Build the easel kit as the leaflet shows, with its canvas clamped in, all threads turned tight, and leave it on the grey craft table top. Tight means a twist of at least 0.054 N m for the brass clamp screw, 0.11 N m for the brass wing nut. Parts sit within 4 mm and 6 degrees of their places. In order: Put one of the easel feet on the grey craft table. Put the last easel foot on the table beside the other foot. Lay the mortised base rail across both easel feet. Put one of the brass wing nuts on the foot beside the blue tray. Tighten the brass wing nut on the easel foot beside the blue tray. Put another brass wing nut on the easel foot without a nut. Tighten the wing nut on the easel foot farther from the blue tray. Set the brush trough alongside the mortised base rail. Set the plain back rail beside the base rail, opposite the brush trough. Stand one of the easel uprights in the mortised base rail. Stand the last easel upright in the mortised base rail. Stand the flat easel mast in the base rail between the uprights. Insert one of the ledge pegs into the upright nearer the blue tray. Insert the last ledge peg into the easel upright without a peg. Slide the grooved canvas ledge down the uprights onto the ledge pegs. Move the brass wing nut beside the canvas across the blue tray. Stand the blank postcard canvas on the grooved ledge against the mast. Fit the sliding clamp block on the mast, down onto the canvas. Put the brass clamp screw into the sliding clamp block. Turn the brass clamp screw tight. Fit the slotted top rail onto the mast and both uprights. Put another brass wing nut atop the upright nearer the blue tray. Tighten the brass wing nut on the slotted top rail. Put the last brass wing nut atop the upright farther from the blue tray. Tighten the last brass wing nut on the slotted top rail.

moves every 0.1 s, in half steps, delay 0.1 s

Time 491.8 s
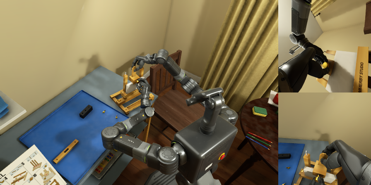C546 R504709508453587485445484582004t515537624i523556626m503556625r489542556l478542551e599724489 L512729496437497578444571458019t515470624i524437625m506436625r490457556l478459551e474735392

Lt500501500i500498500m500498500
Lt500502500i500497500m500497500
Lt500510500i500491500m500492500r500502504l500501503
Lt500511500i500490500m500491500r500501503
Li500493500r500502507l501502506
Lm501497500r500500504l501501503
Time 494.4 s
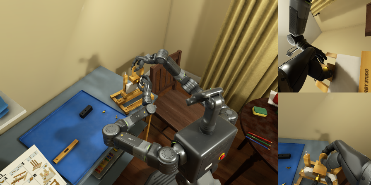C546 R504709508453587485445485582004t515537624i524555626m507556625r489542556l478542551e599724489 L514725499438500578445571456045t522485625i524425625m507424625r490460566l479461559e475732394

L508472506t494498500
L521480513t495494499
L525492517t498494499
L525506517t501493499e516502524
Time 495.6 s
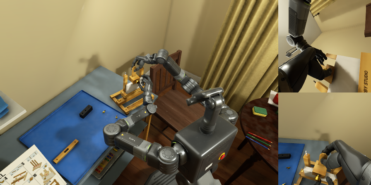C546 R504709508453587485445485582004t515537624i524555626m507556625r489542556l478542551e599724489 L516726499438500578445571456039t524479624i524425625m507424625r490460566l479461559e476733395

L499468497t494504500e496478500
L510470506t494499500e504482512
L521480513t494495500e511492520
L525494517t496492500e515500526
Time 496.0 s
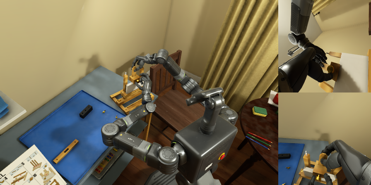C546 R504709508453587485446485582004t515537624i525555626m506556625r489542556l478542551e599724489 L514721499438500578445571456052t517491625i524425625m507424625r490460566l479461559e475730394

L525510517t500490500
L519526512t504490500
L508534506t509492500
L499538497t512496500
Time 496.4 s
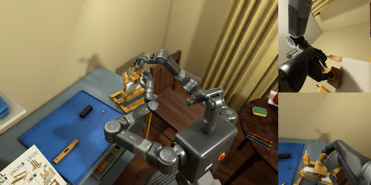C546 R505709508453587485446485583004t515537624i525555626m506556625r489542556l478542551e599724489 L518721501437499578444571456043t505482624i524425625m507424625r490460566l479461559e477730398

Ri494477488m499485492 L487534490t513504501
L475522483t512512502
L469500481t506515502
Rm501484490 L475482483t499516502e483482478
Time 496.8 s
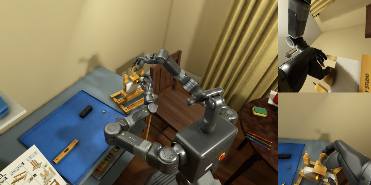C546 R504709508453587485445484582004t514537624i523555626m504556625r489542556l478542551e599724489 L517726500438500579444570456031t522470622i524425625m507424625r490460566l479461559e477733396

L487470490t496512502
Rt503529487m502483490 L501466498t495506501
Ri497478489m504482489 L512474507t494500500
L522484516t494495500
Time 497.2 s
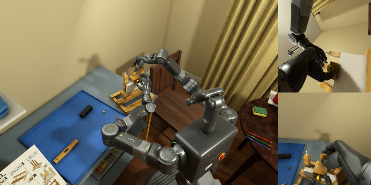C546 R504709508453587485445484582004t513536624i522555626m502555625r489542556l478542551e599724489 L514722498437500578445571456052t522491625i524425625m507424625r490460566l479461559e474730393

Rt502529487m500486492 L525496517t494491500
L525512517t497488500
L519526512t503486500
Rm498487493 L509534504t509487500e507514505
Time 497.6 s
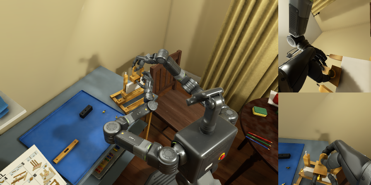C546 R504709508453587485445485582004t514536624i522555626m507556625r489542556l478542551e599724489 L517720501437500578445571456051t506491624i524425625m507424625r490460566l479461559e477730397

L500534496t514487500
L491528490t516489500
Rm499486492 L488518486t518490501
L486498486t519490500
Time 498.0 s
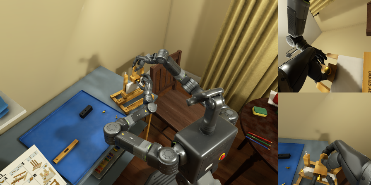C546 R505709508453587485446485582004t513537624i522555626m505556625r489542556l478542551e599724489 L516725500437500578445570455044t504483623i524425625m507424625r490460566l479461559e477732396

Rm501485491 L490480487t513491499
Rt504529487m502483490 L498470495t508493499
Rm500485492 L507468503t503493499
Rm497489495 L520470510t500492499e508484518
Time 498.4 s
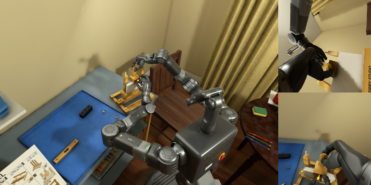C546 R504709508453587485445485582004t514536624i522555626m509555625r489542556l478542551e599724489 L513724498437500578445571455043t524482624i524425625m507424625r490460566l479461559e474731393

Rm498488493 L526480515t499488499e513488527
L531496519t499486498
L527518518t502486498
L516532513
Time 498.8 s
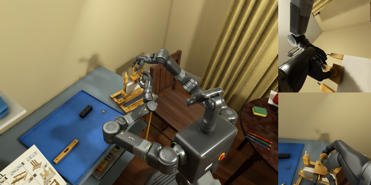C546 R505709508453587485446485582004t513537624i522555626m508556625r489542556l478542551e599724489 L516719500437499578445570456039t514479624i524425625m507424625r490460566l479461559e476729397

L501534503t503500500
L489530491t501505501
L478518484t500508502
L475502481t498510502
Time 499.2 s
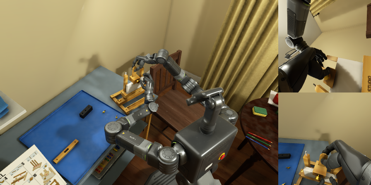C546 R504709508453587485445485582004t514537624i522555626m508556625r489542556l478542551e599724489 L518725501438500578445571456031t520470622i524425625m507424625r490460566l479461559e477733397

L475498481t495512502e484492476
L477504482t492512502
L480506485t490514502
Lt491508500
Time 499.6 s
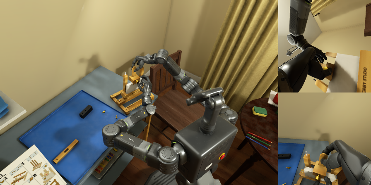C546 R504709508453587485445485582004t514536624i522555626m508556625r489542556l478542551e599724489 L514727498438500578445571456039t521479624i524425625m507424625r490460566l479461559e475733393

Lt498500499
Lt500497499
hold
Lt501498500
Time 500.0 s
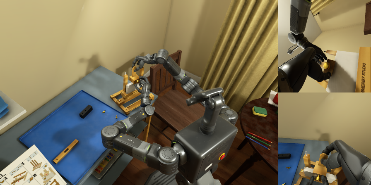C546 R504709508453587485445485582004t514537624i522555626m508556625r489542556l478542551e599724489 L512728497438500578445571456044t514484624i524425625m507424625r490460566l479461559e474733392

hold
L504500495510500487500t501495500i500504500m500504500
L512504488531500463500t500497500i500501500m500501500e524554514
Rt504529487m497486493 L509506489540500450500t501491499i500504500m500505499r500500498l500500499e536570522
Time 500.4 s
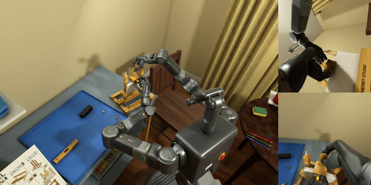C546 R504709508453587485445485582004t514537624i522555626m508556625r489542556l478542551e599724489 L513728497438500578449576459038t515480624i524427625m507426625r490460566l479461559e475734392

L501504498538498455500t500501500i500499500m499500500r500500501l500500501e536558524
L495498507525498471500t500494499i500504499m500504499r500500499l500500499
L496498505512500486500t499502501i500501500m500500501r500500501l500500501
Lt500495500i500503500m500502500r500500499l500500499
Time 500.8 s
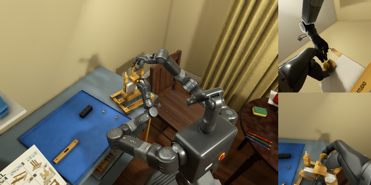C546 R504709508453587485445485582004t514536624i522555626m507556625r489542556l478542551e599724489 L513729497437500578473594478031t515475624i524429625m506429624r490460565l479461559e481745396

Lt500503501i500499501m500499501r500500501l500500501
hold
hold
hold
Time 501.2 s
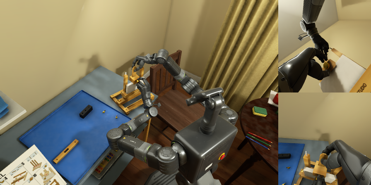C546 R504709508453587485445485582004t514536624i522555626m507556625r489542556l478542551e599724489 L513729497438500578473594479034t515477625i524429626m506428626r490460566l479461560e481746396

Lt500494500i500506500m500506500
hold
Lt500494500i500506500m500506500
Lt500495500i500506500m500506500
Lt500495500i500506500m500506500
